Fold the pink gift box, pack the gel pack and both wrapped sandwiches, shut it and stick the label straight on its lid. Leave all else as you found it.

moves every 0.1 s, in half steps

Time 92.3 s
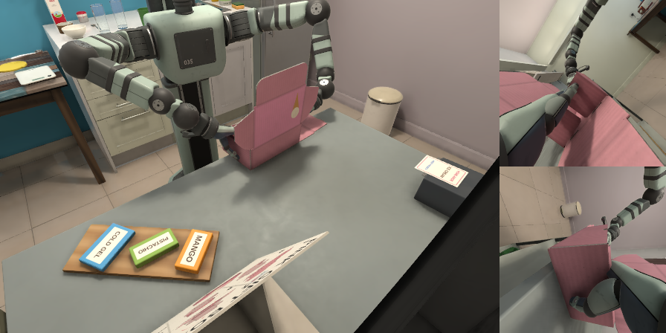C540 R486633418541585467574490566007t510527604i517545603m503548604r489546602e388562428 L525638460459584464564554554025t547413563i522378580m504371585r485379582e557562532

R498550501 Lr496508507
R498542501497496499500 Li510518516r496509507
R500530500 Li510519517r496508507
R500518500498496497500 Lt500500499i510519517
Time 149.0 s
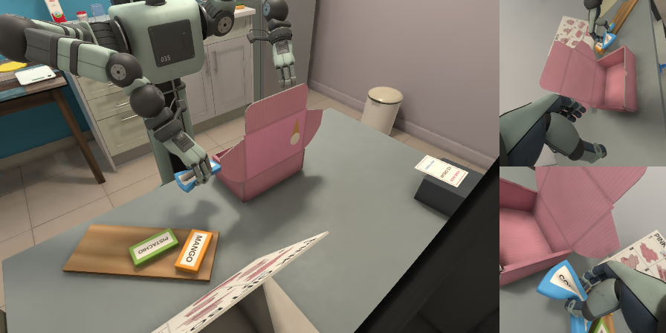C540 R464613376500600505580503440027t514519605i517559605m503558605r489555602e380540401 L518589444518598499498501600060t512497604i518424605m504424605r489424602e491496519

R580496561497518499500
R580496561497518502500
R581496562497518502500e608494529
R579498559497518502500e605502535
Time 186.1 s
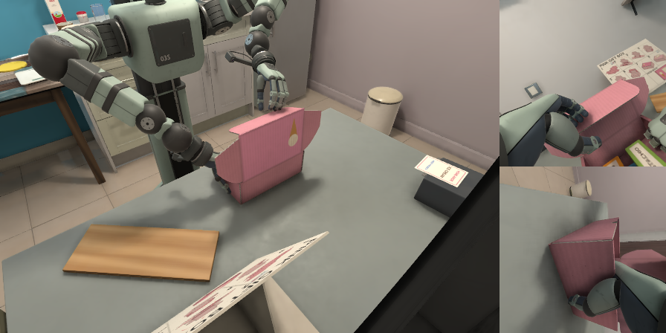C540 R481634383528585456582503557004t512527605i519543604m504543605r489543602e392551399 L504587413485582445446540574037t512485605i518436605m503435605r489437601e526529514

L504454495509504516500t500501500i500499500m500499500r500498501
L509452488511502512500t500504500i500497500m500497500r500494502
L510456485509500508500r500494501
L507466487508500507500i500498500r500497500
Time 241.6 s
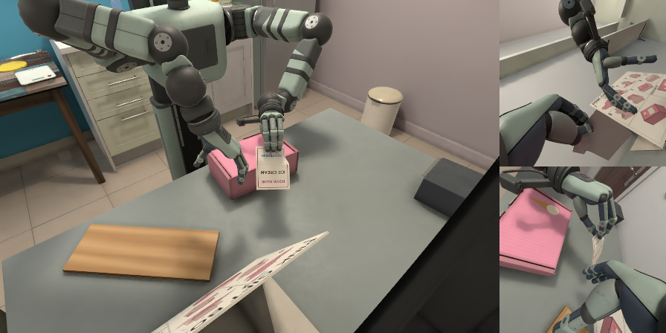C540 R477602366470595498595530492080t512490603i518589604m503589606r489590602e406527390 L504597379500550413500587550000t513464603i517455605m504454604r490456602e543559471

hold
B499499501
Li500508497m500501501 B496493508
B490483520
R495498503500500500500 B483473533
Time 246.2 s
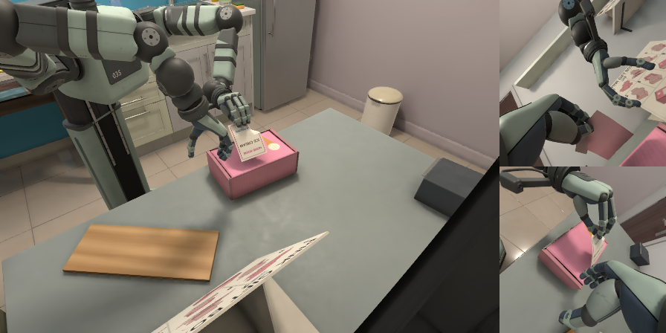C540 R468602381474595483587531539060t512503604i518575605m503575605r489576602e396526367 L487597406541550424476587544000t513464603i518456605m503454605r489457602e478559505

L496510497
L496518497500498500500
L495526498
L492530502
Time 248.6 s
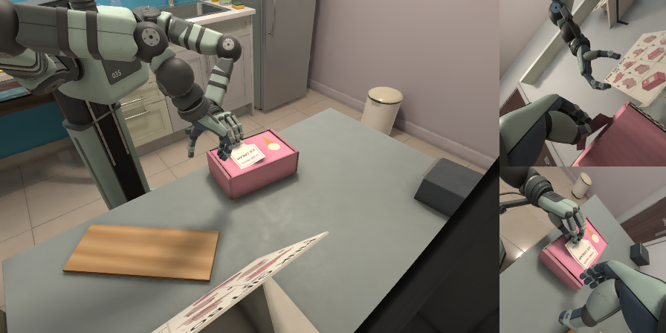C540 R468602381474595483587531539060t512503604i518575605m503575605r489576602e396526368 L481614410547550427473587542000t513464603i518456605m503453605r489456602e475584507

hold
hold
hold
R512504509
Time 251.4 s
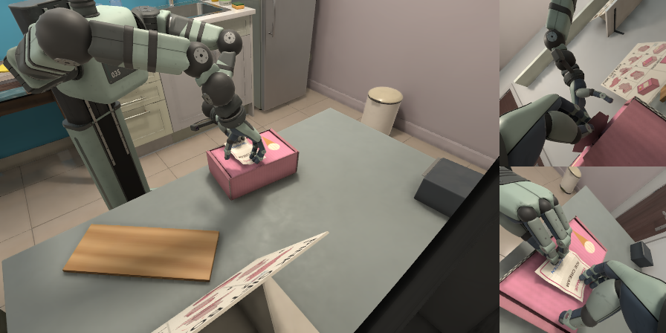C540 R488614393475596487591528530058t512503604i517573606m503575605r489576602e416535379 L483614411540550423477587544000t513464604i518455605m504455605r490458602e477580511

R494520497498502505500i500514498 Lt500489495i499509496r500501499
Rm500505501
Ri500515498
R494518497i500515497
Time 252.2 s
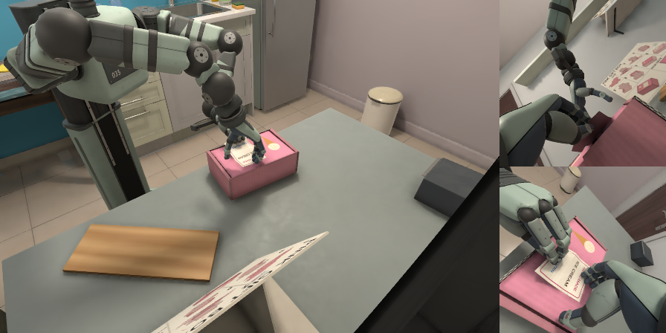C540 R488614393474596487591529530063t512503604i518581604m504577606r489576602e416535379 L483614411540550423477587544000t513464603i518455605m504455605r490458602e477580511

R495502498i500506499m500503500 Lr499500500
Ri500503500
Ri500498501
Ri500496501m499501500
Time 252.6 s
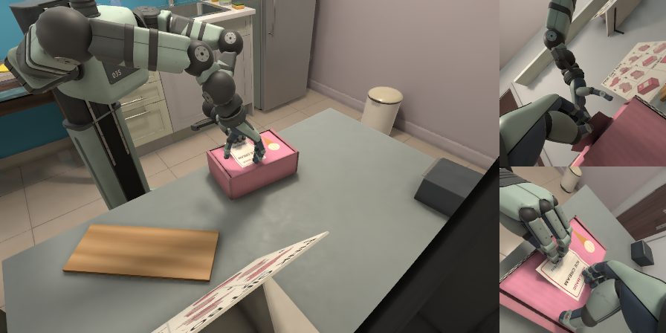C540 R488613393473595487591530529066t512503604i518585604m504579606r489576602e416534379 L483614411540550423477587544000t513464603i518455605m504455605r489457602e477580511

Ri500494501m499500500
R496504500i500493501m500499500
Ri500492501m500499500 L498500501500502500500
R495504498i500492501m500499500
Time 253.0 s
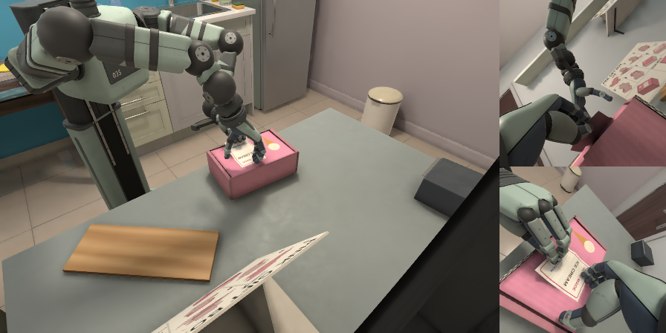C540 R488613393473595487591530529063t512503604i518580605m503578605r489576602e416534379 L483614411539550423477586545000t513464603i518455605m504455605r489457602e477579512

R495506498i500494500m500498500 L501498502500502500500
R495510498i500498500 L501498502500504500500
R495510498m500498500
R493510499 Lt500490496r501503499
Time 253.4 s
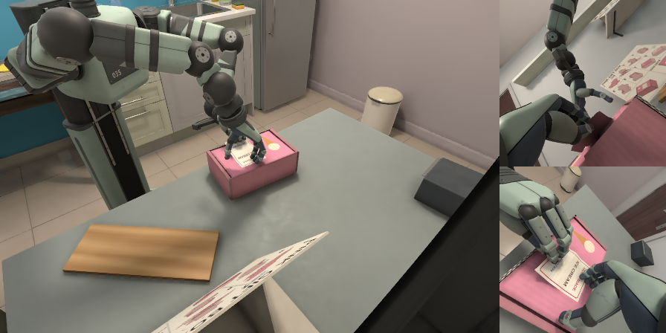C540 R488614393474596487591529529060t512503604i518574605m503577605r489576602e416534379 L483614411538550422478587545000t513464603i518455605m504455605r489457602e477579512

Ri500502500m500498501
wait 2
Ri500503500
hold
L500500500
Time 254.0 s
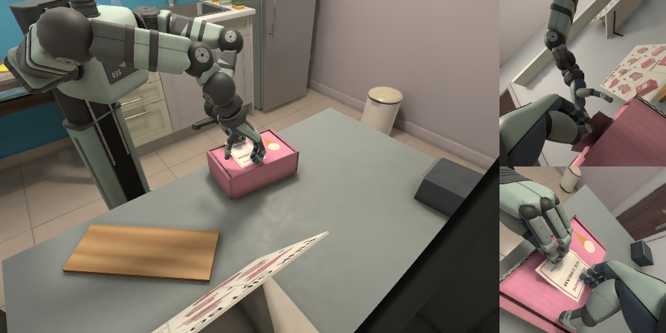C540 R488614393474596487591529529059t512503604i517574605m503575605r489576602e416535379 L483614411538550422478586545000t513464603i518455605m504455605r489458602e477579512

hold
R495510498i501504500
Ri501504501m500500501
hold
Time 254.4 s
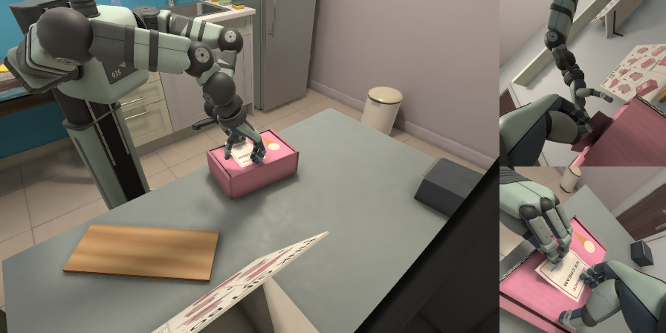C540 R488614393474596487591529529059t512503604i517574605m503575605r489576602e416535379 L483614411538550422478587545000t513464603i518455605m504455605r489458602e477579512

Rm500501501 Lt500492497i499507497m500502499r500501500
Lt500497499i500502499m500501500r500501500
Ri501505499 Lt500501500i500499500m500499500r500499500
Ri501506499
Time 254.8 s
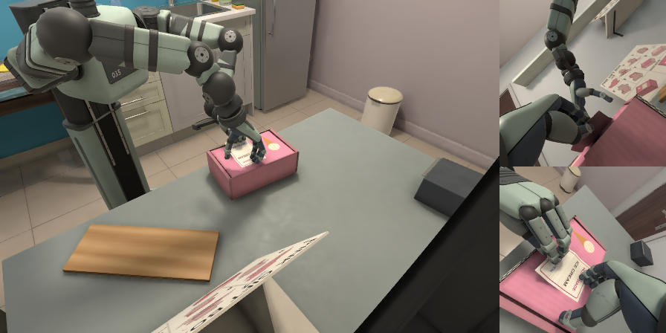C540 R488614393474596487591529529059t512503604i518574606m503575606r489576602e416535379 L483614411538550422478586545000t513465604i518455605m504455605r489458603e477579512

Rm500502500 Lt500501500i500499500m500499500r500499500
Rm500502500 Lt500501500i500499500m500498500r500498500
Ri501507499 Lt500503500i500497500m500496500r500496500
Lt499509500i500493500m500493500r500491500
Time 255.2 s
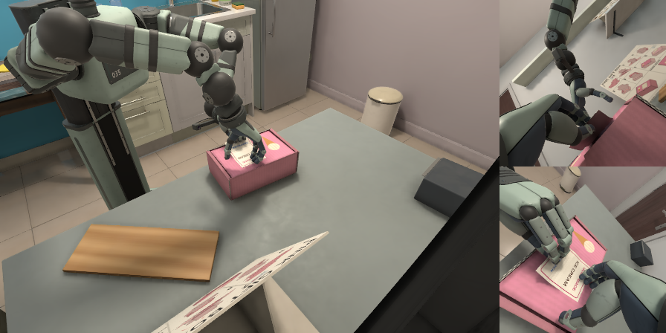C540 R488614393474596487591529529059t512503604i518574606m504575606r489576602e416535379 L483614411538550422478586545001t514466604i518453605m504453605r489456602e477579512

Rm500502499 Lt499512500i500493500m500493500r501493500
Ri501507499 Lt499512500i500494500r500493500
Rm500502500 Lt498510500r500495500
Ri500507499
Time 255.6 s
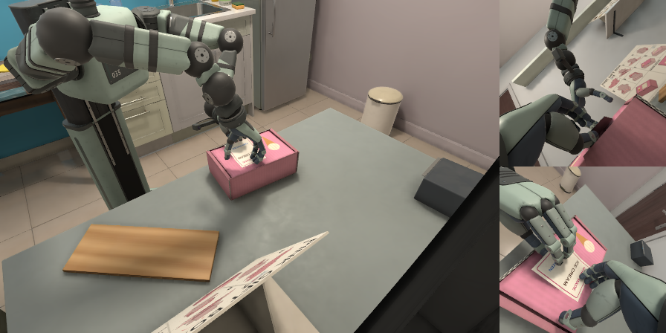C540 R488614393474596487591529529060t512503604i518575605m504576605r489576602e416535379 L483614411538550422478587545019t513478604i518446605m504446605r489447602e477579512

Rm500500501 Lt498504501
Ri500507499
hold
Ri500507499 Lt499502501
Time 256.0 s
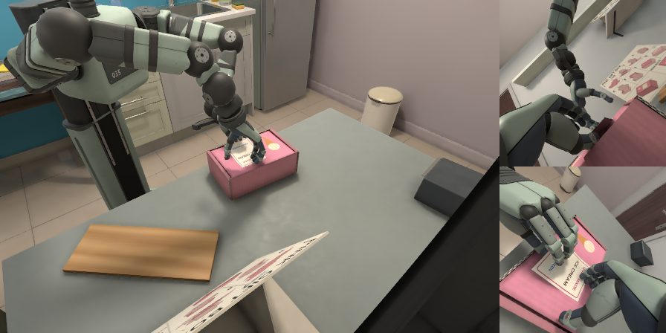C540 R488614393474596487591529529060t512503604i518576605m503576605r489576602e416535379 L483614411538550422478587545021t513479604i518445605m504446605r489445602e477578512

hold
Li500498500m499498500r500498500
Rm500499500 L498502505t498503500
L495502512t498502500i500499500
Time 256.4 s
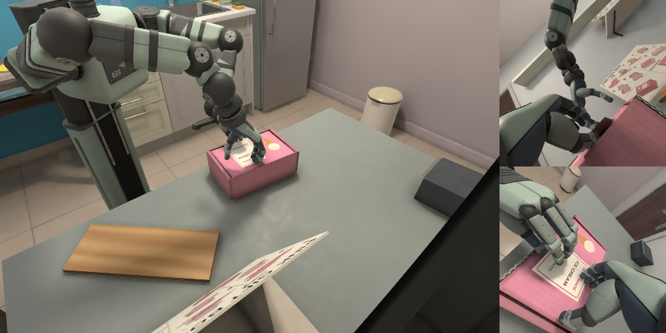C540 R488614393474596487591529529060t512503604i518576605m503576605r489576602e416535379 L483614411538550422478587545021t513478605i518444605m503444605r489444602e477579512

Rm500499501 L488502520t498505500i500498500m500497500r500497500
Ri499506500 L482502533t498504500i499500500m501500500r501500500
R493510499 L488496539506498506500t498509500i500497500m500497500r500497500
L505488534514498517500t499508500i500499500m500499500r500499500
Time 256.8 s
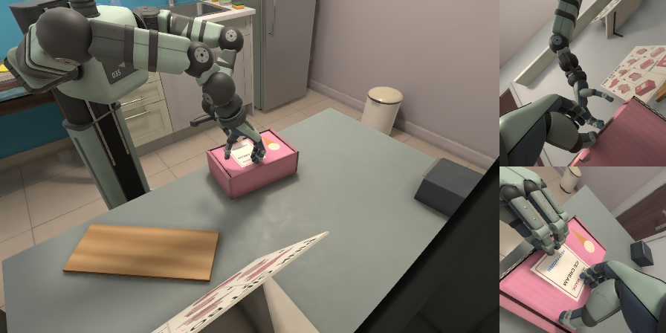C540 R488614393474596487591529530060t512503604i518576605m503575606r489576602e416535379 L481614417537552423476585546022t513477604i518443605m504443605r490442602e478578516

Rm500501500 L521478525522498527500t499511500i500497500m500496500r500497500
L532470521528498533500t499511499i500495500m500495500r500495500e504372539
L545472511531498535500t501502500i500496500m500497500r500497500e490358524
L558484504537500537500t501501500i500494500m500495500r500494500
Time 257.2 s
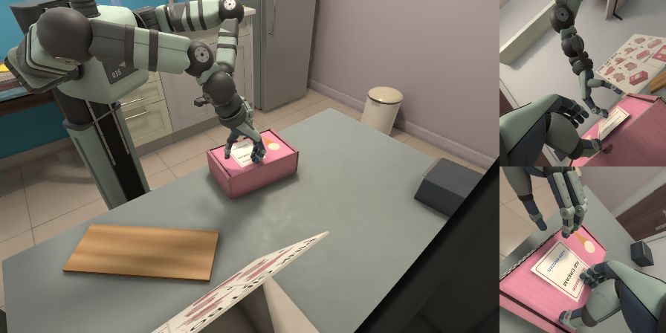C540 R488614393474596487591529530060t512503604i517576605m503575606r489576602e416535379 L487609421524573436458568561038t511489604i518438605m503438605r489438602e478553524

L569496496538504538500
L576504489538508538500t501503500i500494500m500494500r500494500
L577510486539510537500t500501500i500498500m500497500r500498500
Ri500505499m499501499 L576512485539510537500t500504500i500495500m500495500r500495500
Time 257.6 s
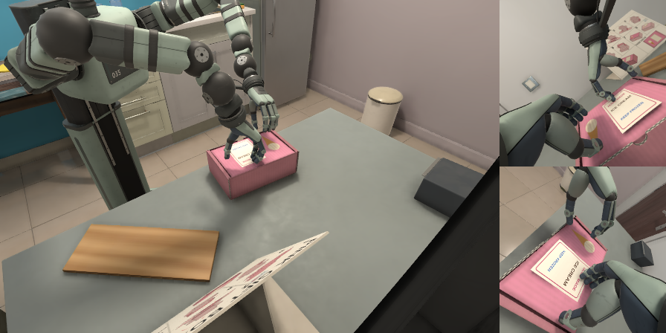C540 R488614393474596487591529530060t512503604i518576605m503575606r489576602e416535379 L501610421501589455449539576043t512489604i518433605m503433605r489433602e475539518

L566514483535508533500i500497500
L546518488524506526500r500497500
Ri499505500m501500500 L527524494515504514500
L511528499506502506500
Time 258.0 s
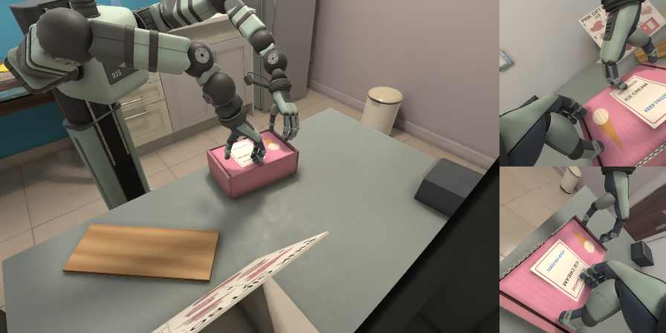C540 R488614393474596487591529530060t512503604i518576605m503576605r489576602e416535379 L513615418477595478448507585049t512492604i518430605m503430605r489429602e474543505

L502526499
L500520500
L498520501
L497520502m499498502
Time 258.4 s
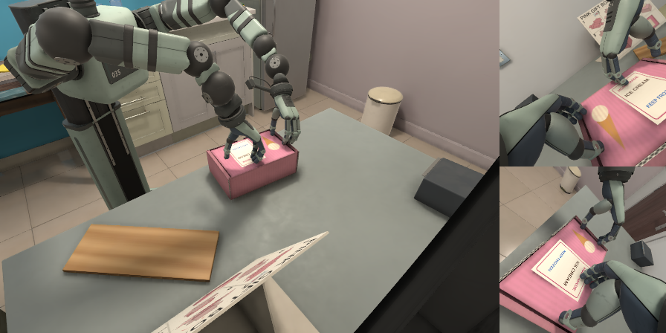C540 R488614393474596487591529530061t512503604i517577605m504576605r489576602e416535379 L514617418478595477448508585049t513492604i518430605m504431604r489429602e475546504

hold
hold
R502512499i500503499 Lt500500501
R511512503 L497520502504500503500m499497502
R521512509
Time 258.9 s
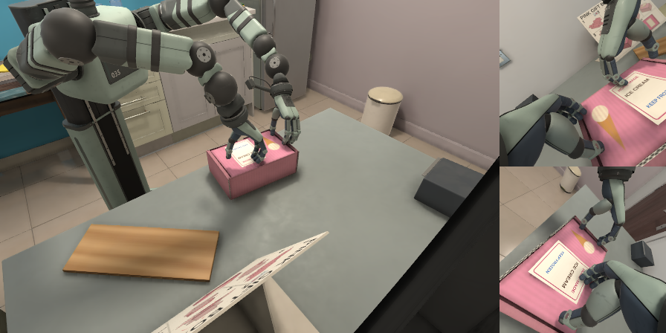C540 R490614394473596487591529529058t512503604i517572605m504574605r489576602e417535380 L514617418478595477448508585049t512492605i518430605m504431604r489429602e475545503

R526512513 Lm498496502
R523512512i501508500 Lm498496503
R517510509i501510500m499503501 Lm498495503
R509510504i501511500 Lt501500500
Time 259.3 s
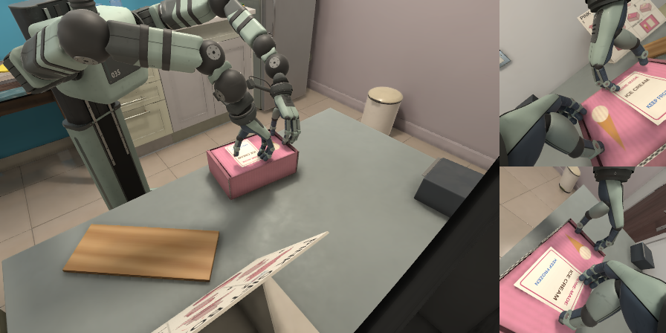C540 R494614396473596487591529529057t512503604i517572605m503574605r489576602e421537385 L514617418478595477448509585049t512492605i518430605m503431605r489429602e475545503

Ri501512499m499503501
Ri501513499m500504501 Lm498494502
hold
R497512499i501513499 Lm498493502
R493514495i501513498m500504500 Lt500500499
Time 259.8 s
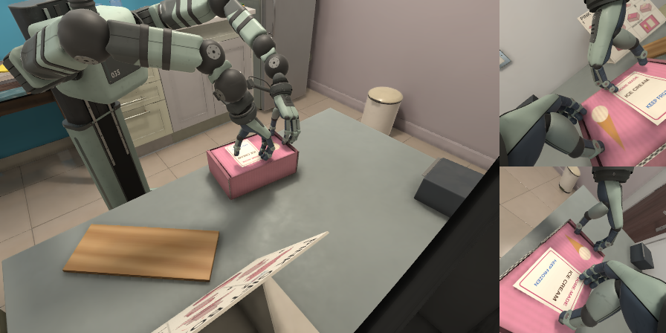C540 R494614396474596487591529529059t512503604i518574606m503575606r489576602e421537385 L514617418478595477448509585049t513492605i518430605m503431605r489429602e475546504

R483514491i501513498m500504500 Lm499493502
R471514484e485502477 Lm499492502
R460514479e478500469
R455516473i500502499e475498468
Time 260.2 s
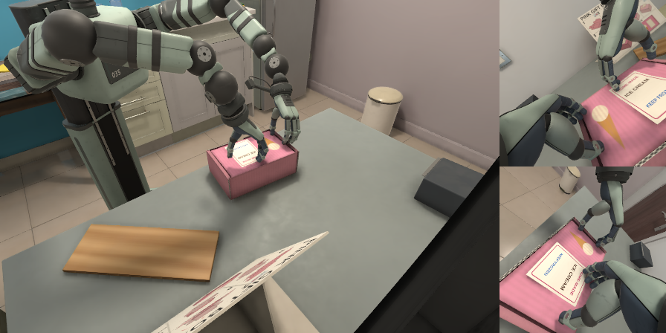C540 R489614394475596487591528530069t512503604i519591603m503579605r489576602e417536380 L514617418478595476448509585049t513492604i518430605m504430605r489429602e475546504

R452514472i499494501m500499500e473496469
R452514479i499489503m500498501 Lm497491502
R455514489i499488503m500497501
R461514508i499486503m500497501 Lm497491503
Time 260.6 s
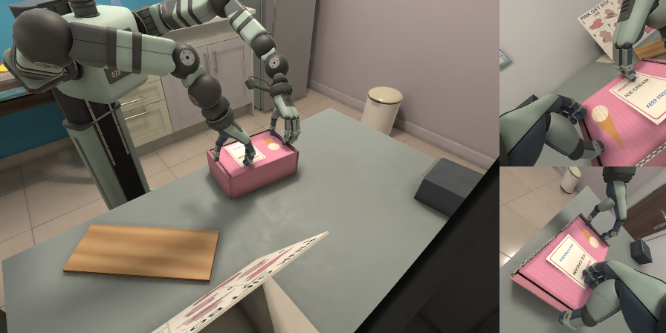C540 R481614391475596487592528529066t512503604i517586604m503577606r489576602e410534373 L514617418478595477448509585049t513492604i518430605m504431605r489429602e475545504

R467516523i500485502m500497500
R483516530i501486502 Lm497490503
R499514531i502488501
R517514530i502491501m500501500 Lm498489502
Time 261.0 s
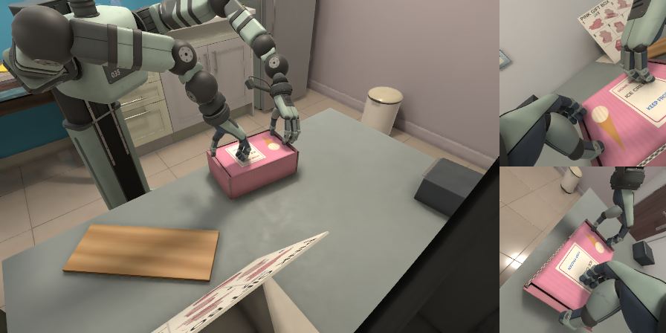C540 R479614397474596487591529529056t512503604i517569605m503573605r489576602e410533374 L514617418478595477448509585049t513492604i518430605m503431605r489429602e475545504

R531512526i502497500 Lm498488502
R538508527i502502500
R539508524i501506500m500507500 Lm498488502
R528508525i501507501m500508501 Lm498488502
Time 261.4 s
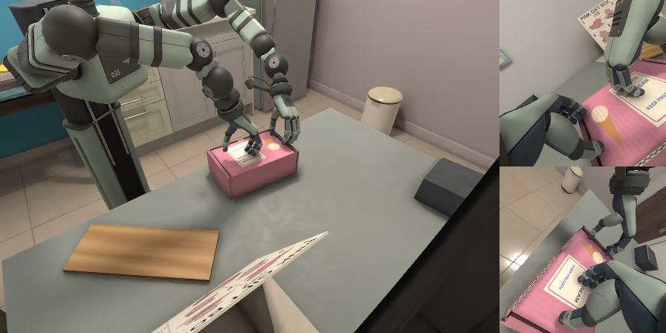C540 R487615403473595486591530529053t513503604i518567605m503571604r489576602e417534381 L514617418478595477448509585049t513492604i518430605m503431605r489429602e475545504

R514508529i500509500m500509501
R497510531i500510500m500509501 Lm498487502
R482510533i500511500m500508501
R469512522i501510500m501508501
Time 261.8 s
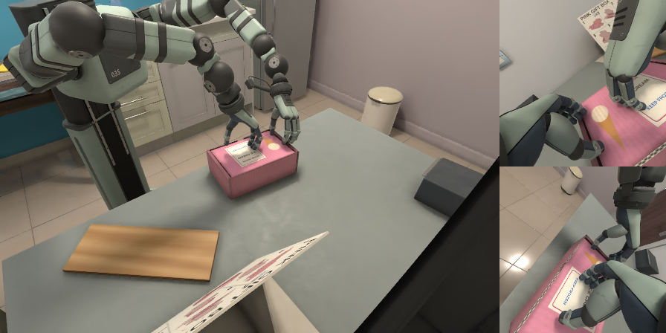C540 R486614410474596486591529529060t513503604i517574606m503577605r489576602e419534384 L514617418478595477448509585049t513492604i518430605m503430605r489429602e475545504

R462512505i501508499
R456514491e480502472 L498522501m498487502
R453514478m501499501e475502468
R452514472i500497500m501496501e473500469 Lm498486502
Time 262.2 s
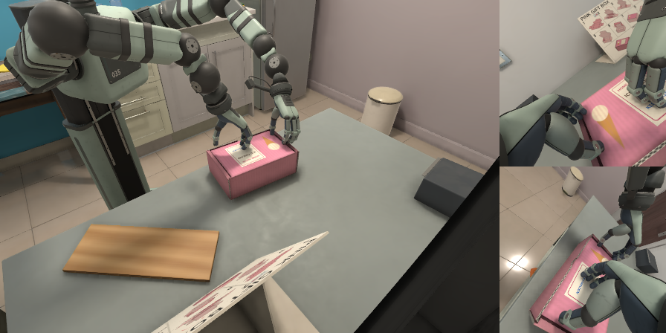C540 R479614408475596487591528529067t513503604i518581605m504584604r489576602e414532379 L514617418478595476448509585049t513492604i518430605m504430605r489429602e475545504

R452514472i500495500m500493501e474500471
R461514476m500492502e481502479 Lm497487502
R473514481m500492502
R484512488m499493502 Lm497486502
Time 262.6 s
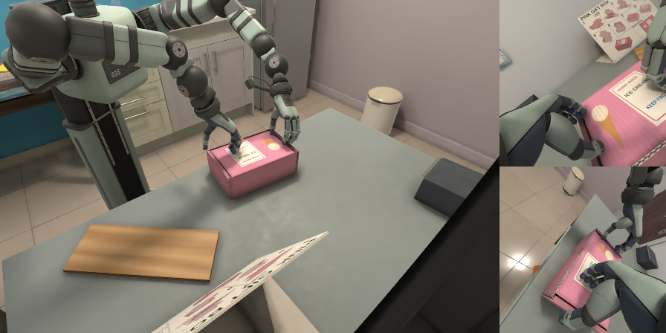C540 R473615405475596487591528529061t512503604i518576605m504577605r489576602e409532373 L514617418478595476448509585049t513492604i518430605m504430605r489429602e475545504

hold
Rm499496501
Ri500499501
R494510494 L498520501m496486502
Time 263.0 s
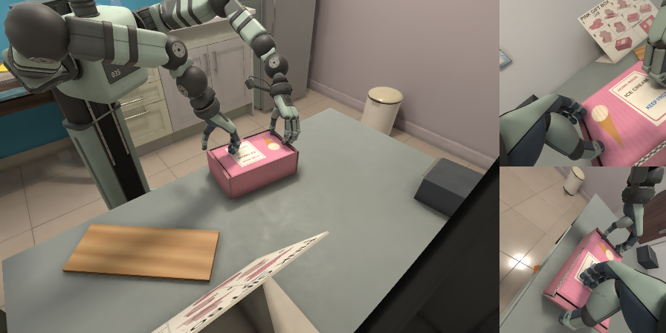C540 R472615405474596487591529529059t512503604i518576605m503573606r489576602e408532373 L514617418478595477448509585049t513492604i518430605m504430605r489429602e475545504

R494502494i499499501m500501500 L498512501
R493494495m500503500 L500500500t500501501i500499500m496485502r500499500
R491480496t500499500i499500500m500505499r500501500 L501484506t500503500i500497500m497484500r500497500
R487464501m500503499 L503466517t500502500m498490499r500498500
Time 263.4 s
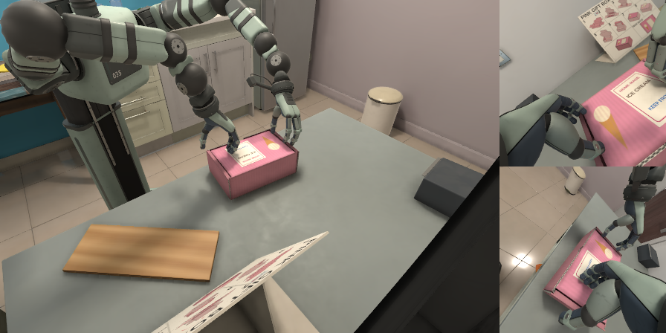C540 R471612403472595487591531529061t512502604i517576606m503576606r489577602e407530373 L515615419477595478448507585059t513493604i518428605m500414607r489427602e475544504

R474458508t500496501i500504500m500505500r500503500 L502456529t500505500i500495500m502501499r500495500
R463458512t500499500i501501500m500501500r500501500 L505458538t500505500i500495500m503507499r500495500
R458464512t500496500i501504500m500504500r500504500 L508466539t500506500i500494500r500494500
R459468509 L513468539i500497500m501504499
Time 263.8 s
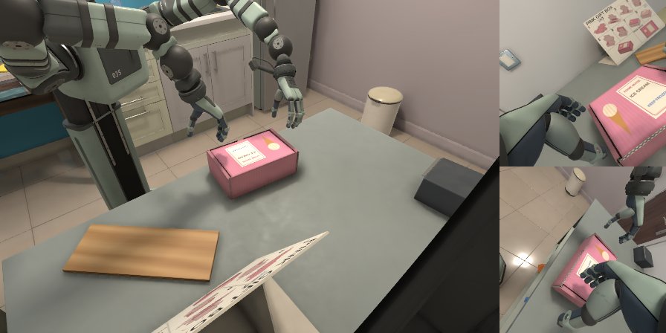C540 R464603405472595486591531529067t512499605i518579606m503579605r489580602e401525372 L517606427477595478448507585065t513499604i518422605m503420605r489422603e474538511

R459470509t500495500i500505500m500505500r500505500 L512470537t500505500i500495500m501499500r500495500
R459468509t500498500i500501500m500502500r500502500 L512470537t500502500i500499500m501500500r500499500
R458466510t500496500i500504500m500504500r500504500 L511468540t500504500i500496500m500497500r500496500
R458466510t500498500i500502500m500502500r500502500e473490492 L508466539t500501500i500499500m500499500r500499500
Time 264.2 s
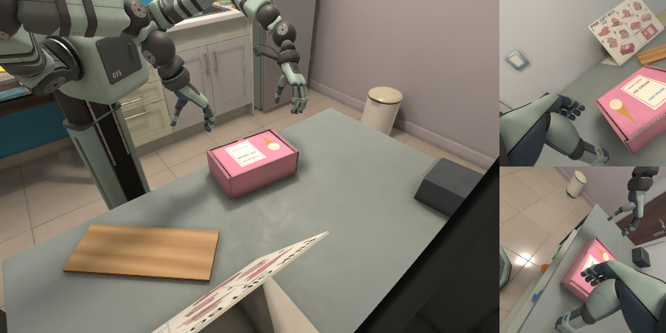C540 R455596407472595487591530529077t512495605i518584606m503583605r489584602e393520370 L520599435477595478448507585072t512503604i518418605m504419605r489418603e473534517

R458466510498500501500t500495499i500505499m500505500r500505500e473490492 L510468538t500504500i500496500m500496500r500495500
R457468508t500499500i500501500m500502500r500502500 L512470537t500501500i500499500m500499500r500499500
R459470509t501496499i500504499m500505500r500504500 L512468537t500504500i500496500m500496500r500496499
R461470508r500503500 L509470536t500505499i500495499m500494500r500494499
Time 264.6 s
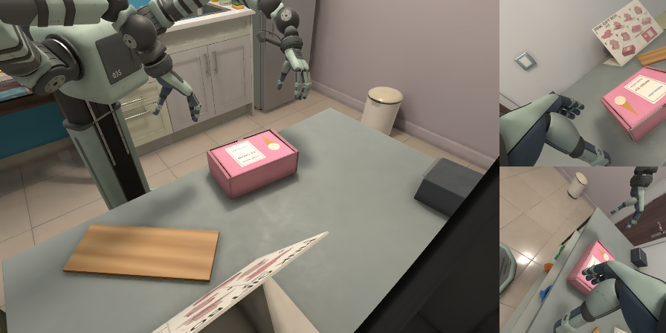C540 R446589409472595486591531529080t513491604i518588605m503588606r489588602e386518369 L523592443477595478448507585079t512507604i518414605m503415605r489415602e471530523

R469476506 L507476528
R480484505 L504486519
R490492503 L503492510
hold
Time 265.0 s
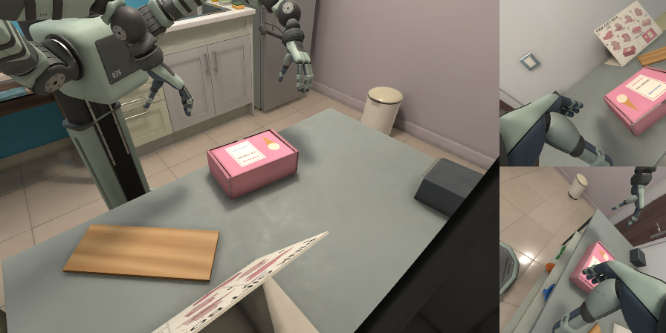C540 R442586410472595486591531529080t513490603i518589604m503590605r489590602e382516369 L524589447477595478448507585080t512510603i518411604m503411605r489410602e470529525

R498500501
hold
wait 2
L496498500
hold
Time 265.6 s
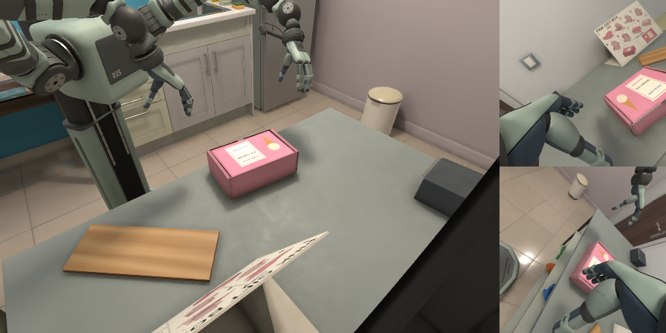C540 R442586410472595486591531529080t513490603i518589604m503590605r489590602e382516369 L524589447477595478448507585080t512510603i518411604m503411605r489410602e470529525

L496498500
hold
hold
hold
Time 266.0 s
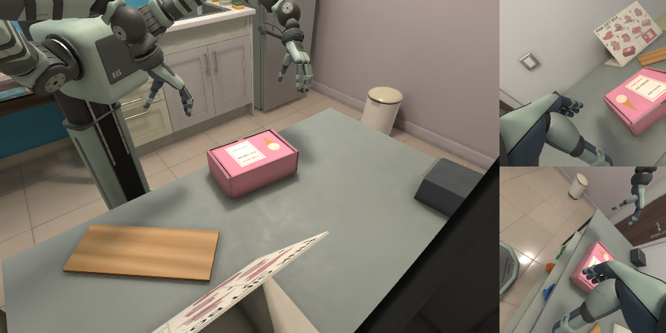C540 R442586410472595486591531529080t513490603i518589604m503590605r489590602e382516369 L523589446477595478448507585080t512510603i518411604m503411605r489410602e470529525

hold
hold
hold
hold
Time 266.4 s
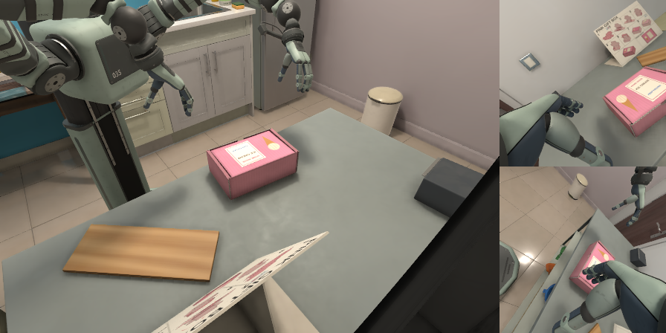C540 R442586410472595486591531529080t513490603i518589604m503590605r489590602e382516369 L523589446477595478448507585080t512510603i518411604m503411605r489410602e470529525

done
